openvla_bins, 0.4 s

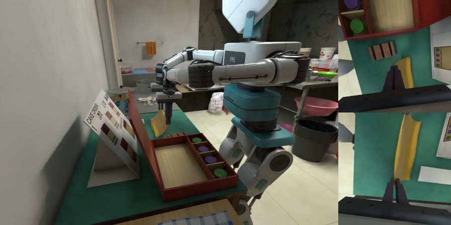R -56 -31 1144, -4 93 36, -97 5 -22, 9. L -6 52 941, -3 93 37, -97 5 -22, 2. Base. Camera 1260, -2 -93 -38

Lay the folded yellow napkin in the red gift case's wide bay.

120 71 97 125 122 142 0 120 70 97 125 122 143 0 128 128 128
